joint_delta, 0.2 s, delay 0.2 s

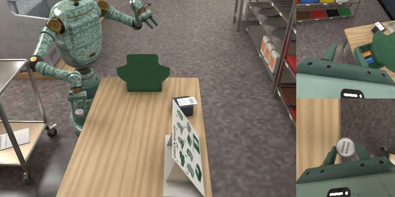R joints 50 61 -54 86 71 -85 95, 532 -496 58, 30 -30 -91, -71 -71 0, 57. L joints 54 38 -16 124 88 -140 89, 541 299 349, 75 7 -66, 9 -100 0, 54. Torso joints 333. Base. Camera 1793 -1362 1176, -51 63 -58, 79 61 -4

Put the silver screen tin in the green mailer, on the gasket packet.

R500500500501500498502490 L499500502500500501498500 B527598407
